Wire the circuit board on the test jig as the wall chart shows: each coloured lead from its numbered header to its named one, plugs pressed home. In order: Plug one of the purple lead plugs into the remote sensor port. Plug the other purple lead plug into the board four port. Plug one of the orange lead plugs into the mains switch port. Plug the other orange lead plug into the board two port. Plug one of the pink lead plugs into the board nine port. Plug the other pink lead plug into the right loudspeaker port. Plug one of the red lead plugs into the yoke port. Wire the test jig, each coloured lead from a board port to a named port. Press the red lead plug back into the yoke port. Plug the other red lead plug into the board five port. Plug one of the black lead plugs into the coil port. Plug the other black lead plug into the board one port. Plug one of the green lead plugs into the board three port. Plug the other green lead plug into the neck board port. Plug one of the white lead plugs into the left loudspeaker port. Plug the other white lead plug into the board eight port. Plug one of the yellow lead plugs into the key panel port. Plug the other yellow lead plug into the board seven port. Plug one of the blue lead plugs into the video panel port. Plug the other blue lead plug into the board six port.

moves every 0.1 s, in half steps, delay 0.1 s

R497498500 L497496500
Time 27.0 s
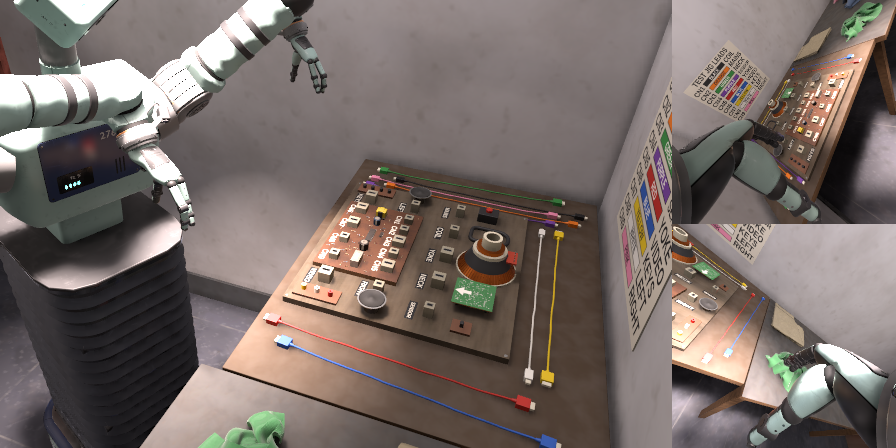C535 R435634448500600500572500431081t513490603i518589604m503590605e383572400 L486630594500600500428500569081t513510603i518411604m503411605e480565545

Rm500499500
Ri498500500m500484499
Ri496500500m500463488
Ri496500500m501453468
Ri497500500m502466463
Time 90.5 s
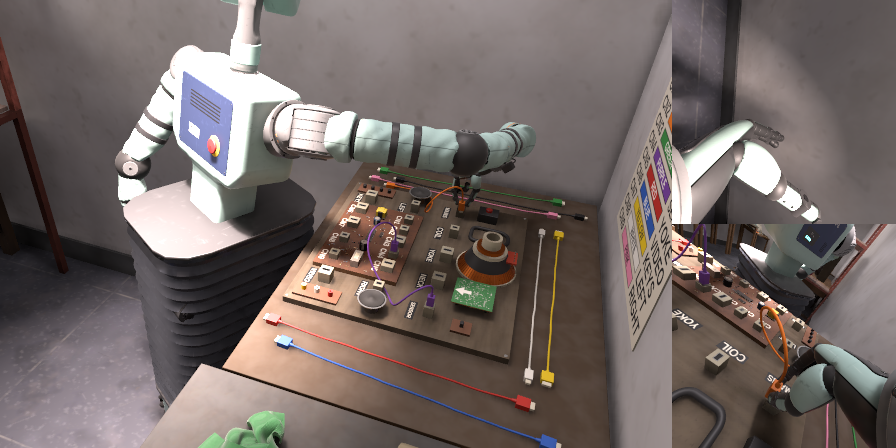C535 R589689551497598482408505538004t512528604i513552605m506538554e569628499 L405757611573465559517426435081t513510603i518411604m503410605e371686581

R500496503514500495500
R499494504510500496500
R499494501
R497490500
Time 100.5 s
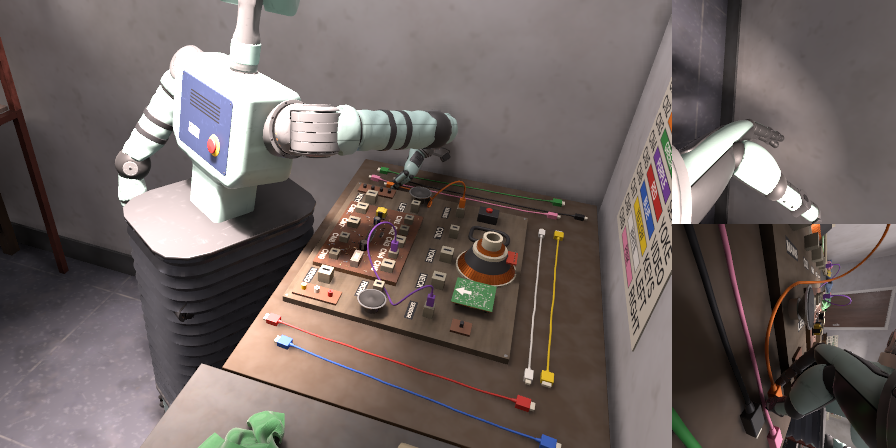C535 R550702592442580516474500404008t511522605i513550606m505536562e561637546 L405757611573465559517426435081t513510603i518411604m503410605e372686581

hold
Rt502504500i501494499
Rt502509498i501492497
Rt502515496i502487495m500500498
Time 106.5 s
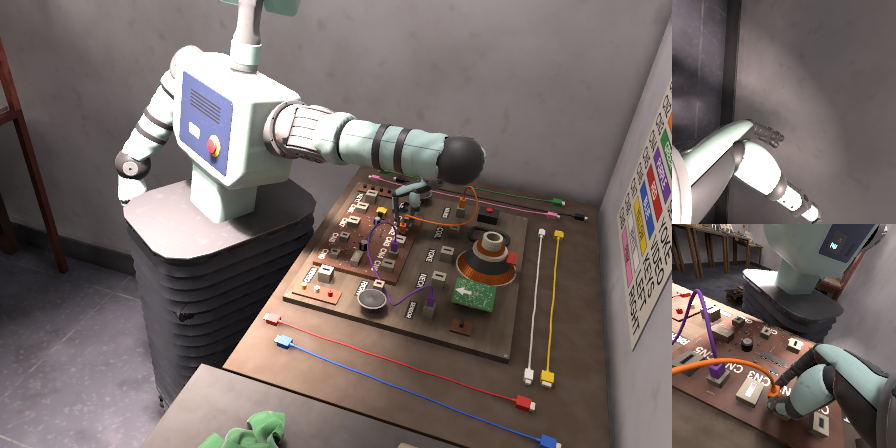C535 R547689525493592461410511542006t510524605i514546606m505538555e558616470 L405757611573465559517426435081t513510603i518411604m503410605e371686581

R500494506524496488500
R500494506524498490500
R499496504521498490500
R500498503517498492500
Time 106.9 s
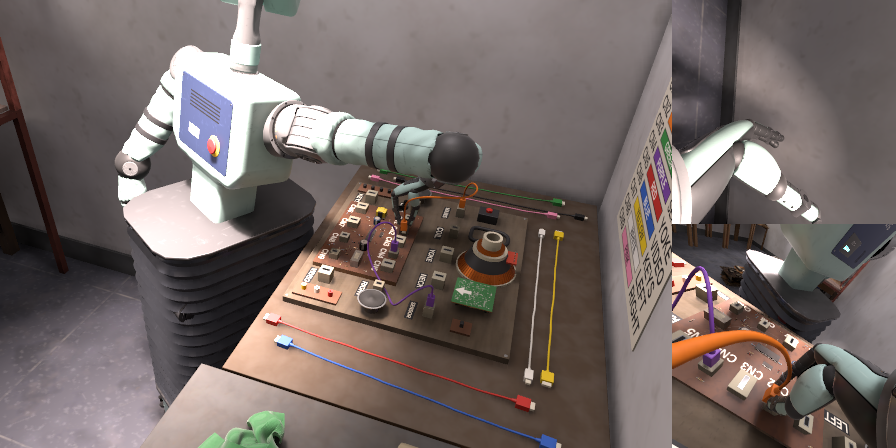C535 R548688527501597477410511542006t510524605i514546606m505538555e555613466 L405757611573465559517426435081t513510603i518411604m503410605e371686581

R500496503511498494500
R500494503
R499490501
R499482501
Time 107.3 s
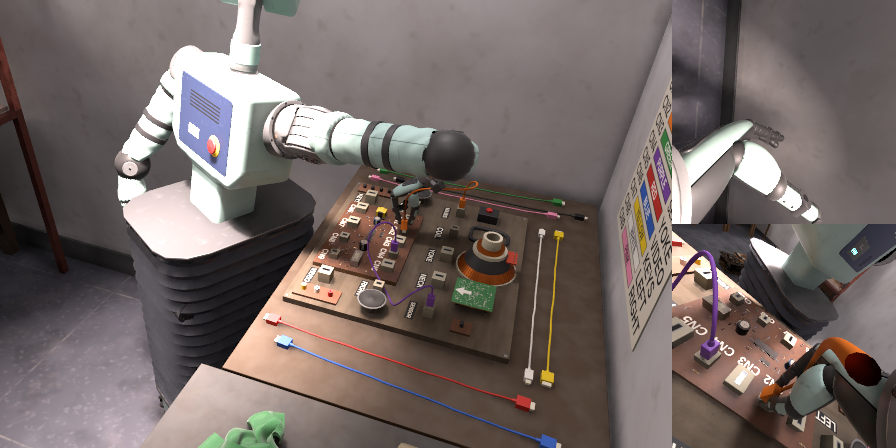C535 R548688527505599485410511542006t510523605i514546606m505538555e552611464 L405757611573465559517426435081t513510603i518411604m503410605e371686581

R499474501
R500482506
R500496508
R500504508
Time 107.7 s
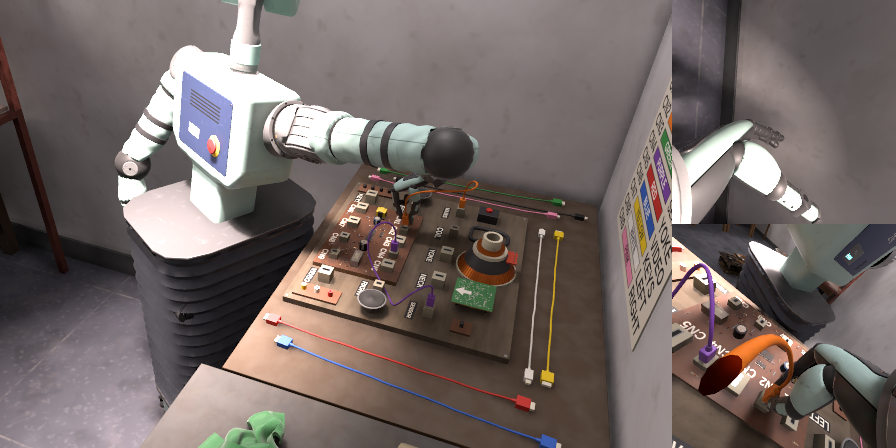C535 R548685528506599485410511542006t509524605i514546606m505538555e552610464 L405757611573465559517426435081t513510603i518411604m503410605e371686581

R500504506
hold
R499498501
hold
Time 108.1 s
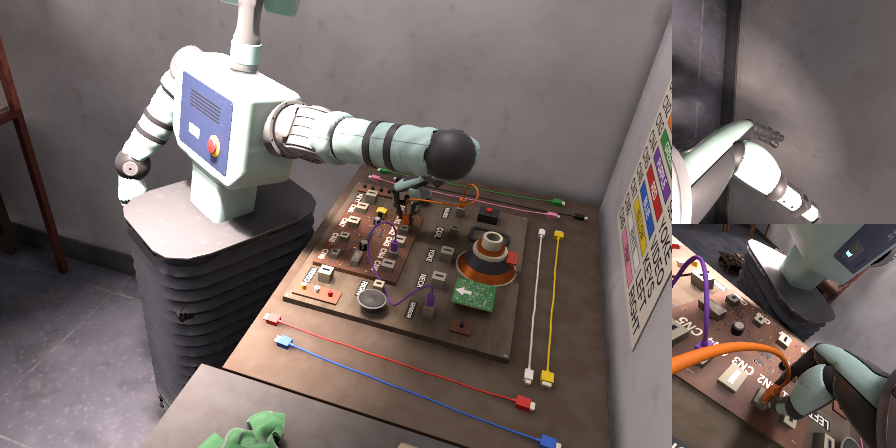C535 R549686529505599485410511542006t509524605i514546606m505538555e553611464 L405757611573465559517426435081t513510603i518411604m503410605e371686581

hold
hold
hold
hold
